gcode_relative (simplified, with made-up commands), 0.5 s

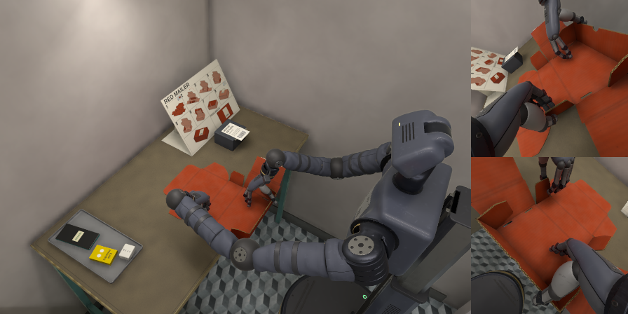R 472 -12 863, -43 9 -90, 87 32 -38, 96, tips 15 -11 123, 21 103 125, 4 107 125, -13 108 121, -28 104 102. L 642 164 868, -4 0 -100, -1 100 0, 13, tips 15 -34 125, 21 -61 125, 4 -61 125, -12 -61 122, -28 -64 109. Base. Camera 135 765 2019, 36 -59 -73, -84 -54 2

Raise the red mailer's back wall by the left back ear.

T1 M100 (middle) -0.1 -1.0 0.5
T1 M100 (ring) 0.0 -1.5 0.3
T2 G91 G1 X-0.2 Y-2.5 Z0.6 A-0.1 B0.3 C0.0 S0.0
T2 M100 (thumb) 0.1 -6.0 0.1
T2 M100 (index) 0.0 8.6 0.2
T2 M100 (middle) 0.0 7.7 0.1
T2 M100 (ring) 0.0 8.7 0.1
T2 M100 (little) -0.2 7.9 0.0
